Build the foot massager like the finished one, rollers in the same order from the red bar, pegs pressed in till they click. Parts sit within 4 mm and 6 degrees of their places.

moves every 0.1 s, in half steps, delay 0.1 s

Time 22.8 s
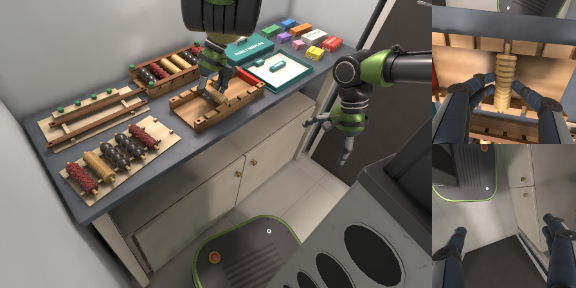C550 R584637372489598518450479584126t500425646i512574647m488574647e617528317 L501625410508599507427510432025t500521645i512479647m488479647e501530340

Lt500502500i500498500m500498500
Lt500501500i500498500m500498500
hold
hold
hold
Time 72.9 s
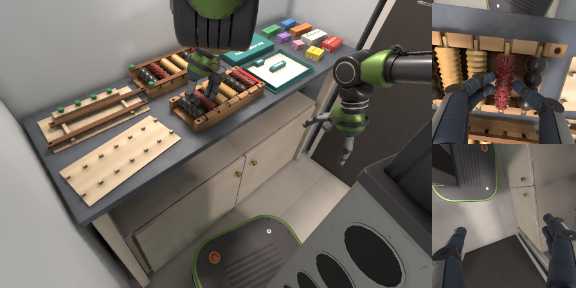C550 R584637372489598518450479584126t500425646i512574647m488574647e617528317 L493624402503600503427504432029t500523645i512477647m488477647e499533334

L472436492500518500500t500498500i500503499m500503499
L445438485499538502500t500492498i500507498m500508498
L417458477497560503500t500498500i500502499m500502499
L397478473496576505500
L384492473496584505500i500498501m500498501
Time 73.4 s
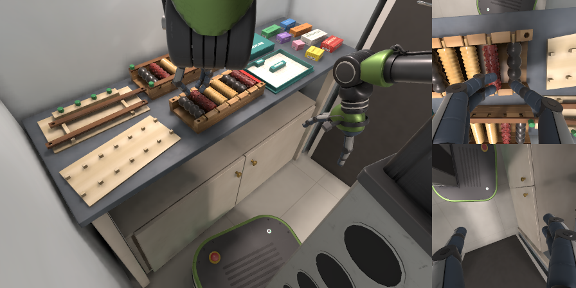C550 R584636372489598518450479584126t500425646i512574647m488574647e617528317 L484614400503600502413504450024t500521645i512479646m488480646e497535326

L377496472496588505500
L376500471496588505500
L377500469496590505500
L377500469498590506500
L378498470498590506500
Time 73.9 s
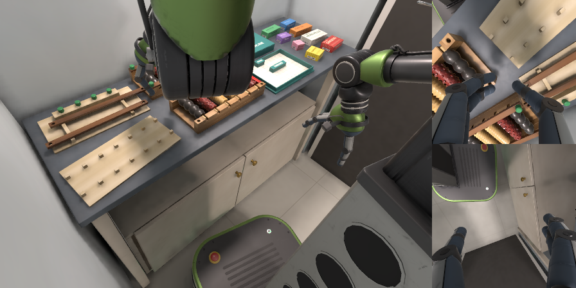C550 R584636372489598518450479584126t500425646i512574647m488574647e617528317 L460614395502600497400502509028t500523645i512478647m488478647e495537314

L378498470498590506500
L383500471498586506500
L389502474499582504500
L406512478499568504500
L431528486500546506500
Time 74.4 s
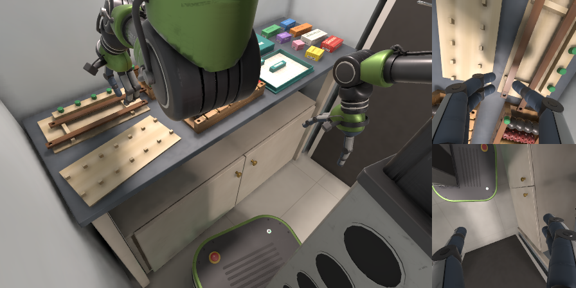C550 R584636372489598518450479584126t500425646i512574647m488574647e617528317 L436614389497600495423501564028t500523645i512478647m488478647e494537309

L458540491500526506500
L481546494500512503500
L495538496
hold
L500510500
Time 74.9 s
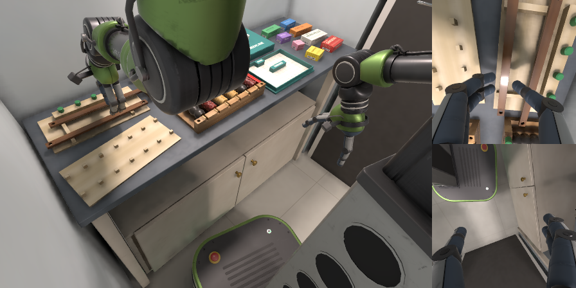C550 R584636372489598518450479584126t500425646i512574647m488574647e617528317 L429622387495600495434500575028t500523645i512478647m488478647e492537311

hold
hold
L501498498
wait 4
L503512500
L504524501500502500500
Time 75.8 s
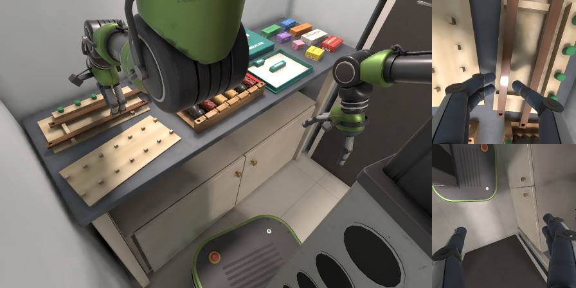C550 R584636372489598518450479584126t500425646i512574647m488574647e617528317 L429623388495600495434500575028t500523645i512478647m488478647e491537312

L503532503
L503532503
L502528501
L501524498
L501516498
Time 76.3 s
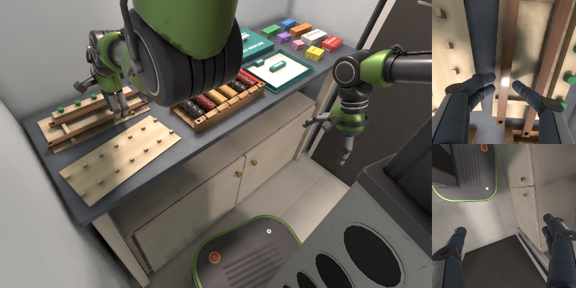C550 R584636372489598518450479584126t500425646i512574647m488574647e617528317 L429629388495600495435500576028t500523645i512478647m488478647e490537314

hold
hold
Lt500496500i500504500m500505500
Lt500495500i500505500
Li500505500m500505500
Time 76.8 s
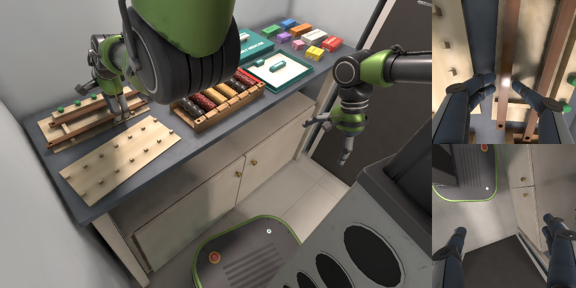C550 R584636372489598518450479584126t500425646i512574647m488574647e617528317 L429630388495600495435500576024t500521645i512479647m488480647e489537314

Lt500495500i500505500m500506500
Lt500495500i500505500m500505500
Lt500498500i500505500m500503500
Lt500495498i500504498m500505498
Lt500483492i500513494m500514494
Lt500473485i500520490m500522489
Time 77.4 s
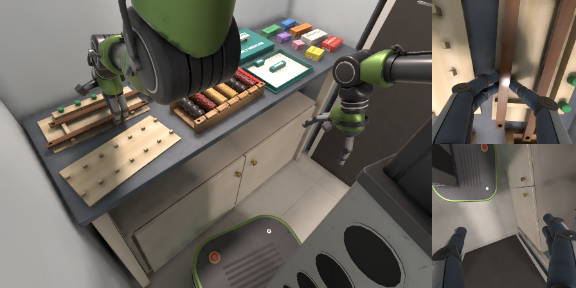C550 R584636372489598518450479584126t500425646i512574647m488574647e617528317 L429630388495600495435500576015t500517646i512485647m488485647e489537314

Lt500471483i500523489m500525488
Lt500472484
Lt500473485
hold
Li500524489
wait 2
L501478498
L501454498
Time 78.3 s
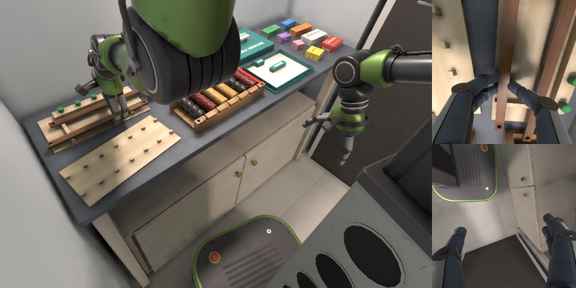C550 R584636372489598518450479584126t500425646i512574647m488574647e617528317 L429630388495600495435500576011t500514644i512485646m488486647e489537314

L506420500
L516400503
L552408513
L590434527500498500500
L622464535
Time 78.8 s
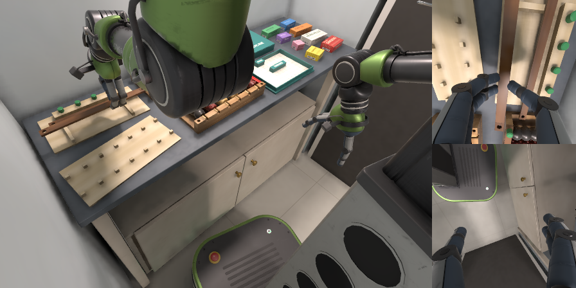C550 R584636372489598518450479584126t500425646i512574647m488574647e617528317 L432616389494600496435500576011t500514644i512485646m488486647e493537309

L635484541
L640494542500498500500
L640498542
L641500541500498500500
L641500541
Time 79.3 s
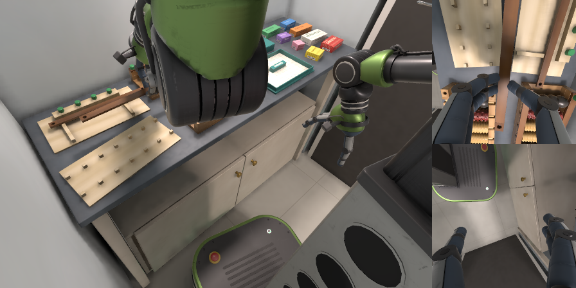C550 R584636372489598518450479584126t500425646i512574647m488574647e617528317 L458612397494600495434500575011t500514644i512485646m488486647e496537305

L641500541
L643500542500498500500t500474486i500524488
L643500542
L643500542498498499500
L641498541
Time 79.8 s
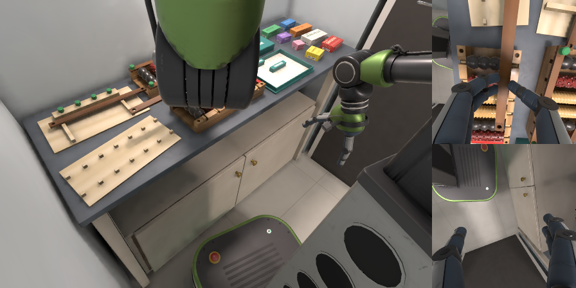C550 R584636372489598518450479584126t500425646i512574647m488574647e617528317 L486612406493600495433499574011t500514644i512485646m488486647e497537311

L638498541498498499500
L631500537
L616504533
L586516523
L554526514
